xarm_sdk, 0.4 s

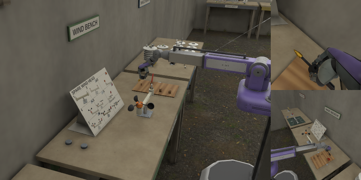R 866 -83 102, 1 0 -100, 100 5 1, 19, tips 15 26 122, 24 62 123, 6 59 123, -9 29 69, -16 30 59. Base. Camera 206 1755 938, 33 -84 -44, -93 -37 2
arm.set_servo_cartesian([866.4, -83.2, 102.1, 179.5, 0.2, 93.1])
arm.set_gripper_position(175)
arm.move_thumb(15.1, 26.5, 121.8)
arm.move_index(23.6, 61.8, 122.6)
arm.move_middle(5.8, 59.4, 123.1)
arm.move_ring(-8.5, 28.6, 68.7)
arm.move_little(-16.3, 30.1, 58.8)
base.move(0.0, 0.0, 0.0)

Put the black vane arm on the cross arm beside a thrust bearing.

arm.set_servo_cartesian([816.7, -2.6, 145.6, 179.6, 0.1, 93.2])
arm.set_gripper_position(40)
arm.move_thumb(16.2, 41.1, 117.0)
arm.move_index(22.5, 55.3, 120.8)
arm.move_middle(5.5, 52.0, 119.9)
arm.move_ring(-8.5, 28.5, 63.9)
arm.move_little(-15.6, 31.1, 57.6)
